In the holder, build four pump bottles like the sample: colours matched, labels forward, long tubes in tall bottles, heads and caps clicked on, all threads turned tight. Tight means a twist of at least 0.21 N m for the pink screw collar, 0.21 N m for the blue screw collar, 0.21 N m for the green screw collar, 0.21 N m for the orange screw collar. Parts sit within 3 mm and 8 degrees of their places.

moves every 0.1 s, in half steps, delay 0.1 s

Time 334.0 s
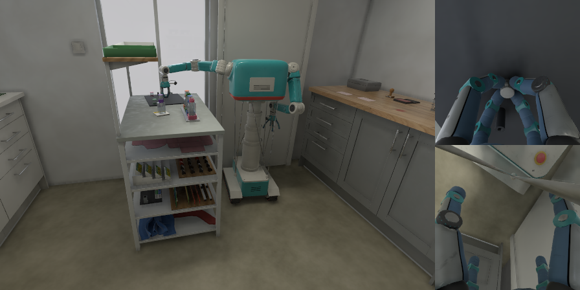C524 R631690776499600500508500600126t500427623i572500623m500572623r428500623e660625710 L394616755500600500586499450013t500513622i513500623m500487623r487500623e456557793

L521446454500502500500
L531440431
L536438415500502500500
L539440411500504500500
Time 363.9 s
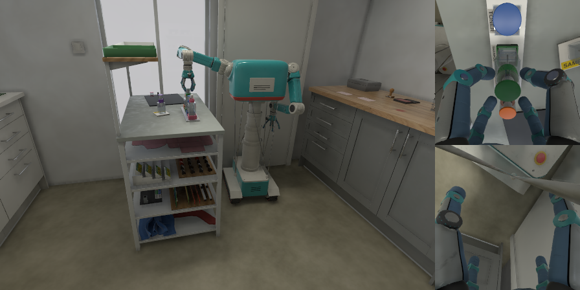C524 R631690776499600500508500600126t500427623i572500623m500572623r428500623e660625710 L453579658500600500448500414047t500530623i530500623m500470623r469500623e439528729

L489448535502480496500
L470462557502472496500
L454478578500466498500
L441496591498466500500
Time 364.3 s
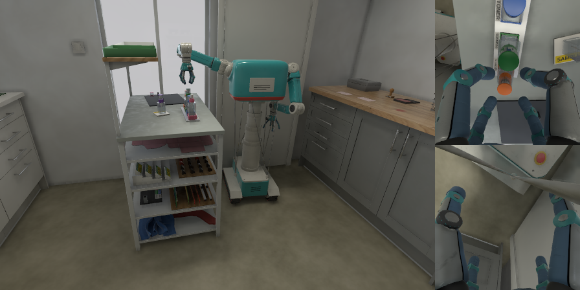C524 R631690776499600500508500600126t500427623i572500623m500572623r428500623e660625710 L450569666501600501461502408047t500530623i530500623m500470623r469500623e439527736

L437508594498466500500e508508599
L433516594500466500500
L431520594500466502500
L429522592500466502500
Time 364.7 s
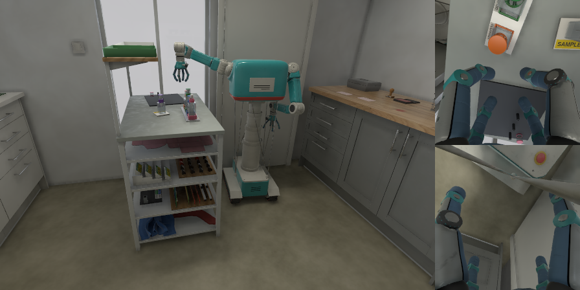C524 R631690776499600500508500600126t500427623i572500623m500572623r428500623e660625710 L437571686501600500486500401047t500530623i530500623m500470623r469500623e441528757

L429524592500468502500
L427526589500468502500
L427528587500468502500
L427530585502468502500
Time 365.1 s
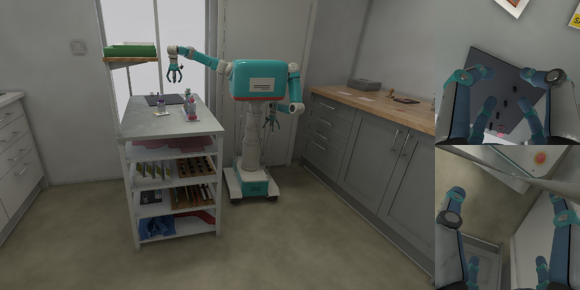C524 R631690776499600500508500600126t500427623i572500623m500572623r428500623e660625710 L421576706500600499510499400047t500530623i530500623m500470623r469500623e446532774

L425534585502470502500
L426536583502470502500
L424536581502470502500
L422536579502470502500
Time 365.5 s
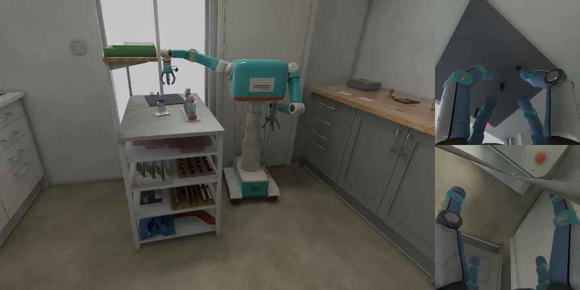C524 R631690776499600500508500600126t500427623i572500623m500572623r428500623e660625710 L405584725499600500532500405047t500530623i530500623m500470623r469500623e449537782

L422538579502472502500
L422538579502472504500
L422538577504472504500
L420538577504472504500
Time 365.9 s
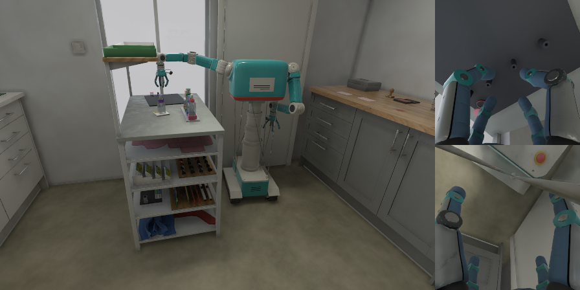C524 R631690776499600500508500600126t500427623i572500623m500572623r428500623e660625710 L388593742497600500551501414047t500530623i530500623m500470623r469500623e449542783

L420536575502474504500
L429532569502476504500
L436528564502478504500
L445524553502480504500
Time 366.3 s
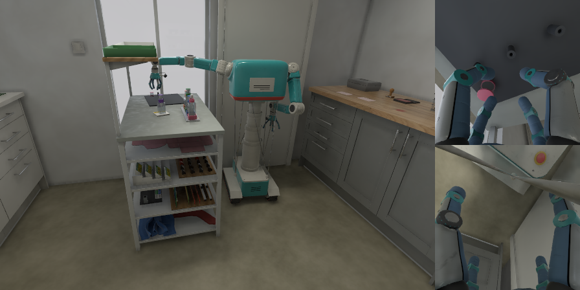C524 R631690776499600500508500600126t500427623i572500623m500572623r428500623e660625710 L371601758495600500566504425047t500530623i530500623m500470623r469500623e444548777

L456518540502486504500
L467512531502490502500
L482504518
L493500507502498500500
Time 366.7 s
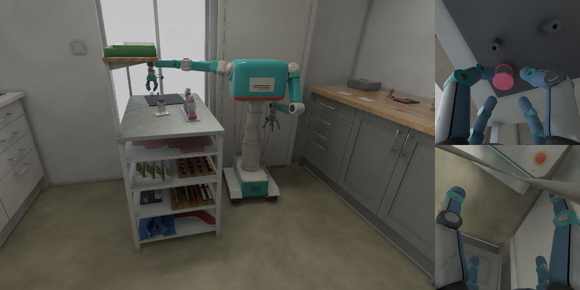C524 R631690776499600500508500600126t500427623i572500623m500572623r428500623e660625710 L361606768493600500574505433047t500530623i530500623m500470623r469500623e438554763

L500498504
hold
hold
L500512500
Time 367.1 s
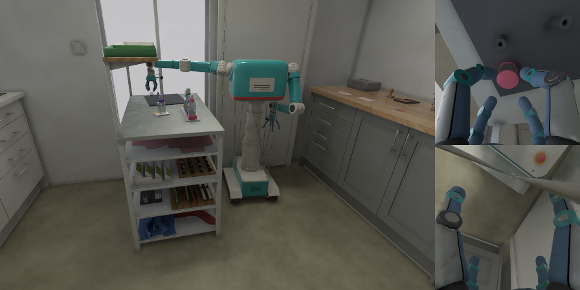C524 R631690776499600500508500600126t500427623i572500623m500572623r428500623e660625710 L361606769493600501575506434047t500530623i530500623m500470623r469500623e436554760

L500524500
L500530498
L500528498
L502516498
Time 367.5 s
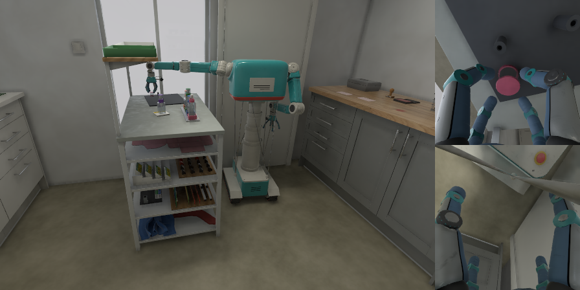C524 R631690776499600500508500600126t500427623i572500623m500572623r428500623e660625710 L361611769493600501575506434047t500530623i530500623m500470623r469500623e436557760

L502504500t500496500i496500500m500505500r503500500
L500498500t500495500i495500500m500506500r504500500
Lt500495500i495500500m500506500r504500500
Lt500495500i495500500m500506500r504500500
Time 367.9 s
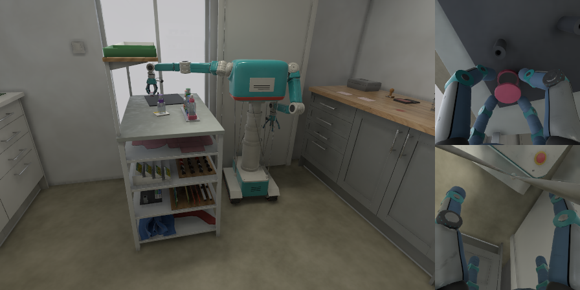C524 R631690776499600500508500600126t500427623i572500623m500572623r428500623e660625710 L361613769493600501575506434041t500527623i528500623m500473624r471500623e437558761

Lt500495500i495500500m500506500r504500500
Lt500495500i495500500m500506500r504500500
Lt500495500i495500500m500506499r504500500
Lt500500499i495500500m500501499r504500500
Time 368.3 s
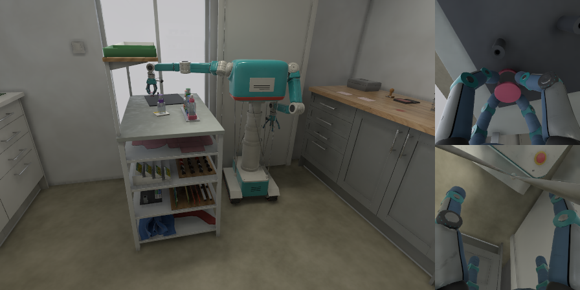C524 R631690776499600500508500600126t500427623i572500623m500572623r428500623e660625710 L361613769493600501575506434030t500522623i522500623m500478624r475500623e437558761

Lt500501499i499500500r504500500
Lt500497499i497500499m500504499r501500500
Lt500487496i484500493m500517493r514500494
Lt500479490i472500483m500529483r526500485
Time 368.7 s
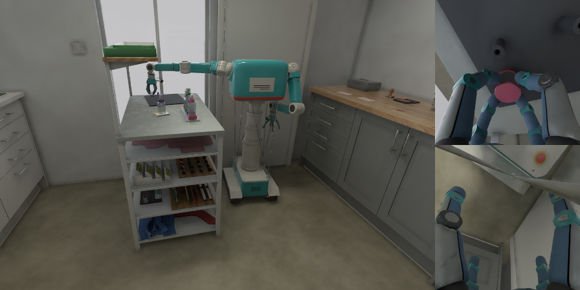C524 R631690776499600500508500600126t500427623i572500623m500572623r428500623e660625710 L361613769493600501575506434030t500522623i521500624m500479624r478500623e437558761

L502496498t500474485i466500476m500536475r533500478
L507482491t500475485i467500477m500535476r532500479
L516466477t500481490i474500485m500528484r524500487
L530462459t500482491i476500487m500526486r523500488
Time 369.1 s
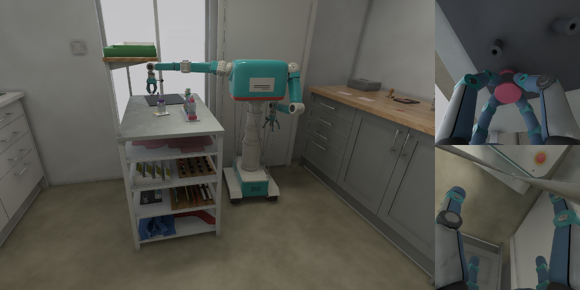C524 R631690776499600500508500600126t500427623i572500623m500572623r428500623e660625710 L362611767493600501575506434026t500520623i519500623m500480623r479500622e438557763

L544466442498498498500
L555468427m500526485
L563466412498496498500
L570464404t500481490i474500485m500528484r524500487
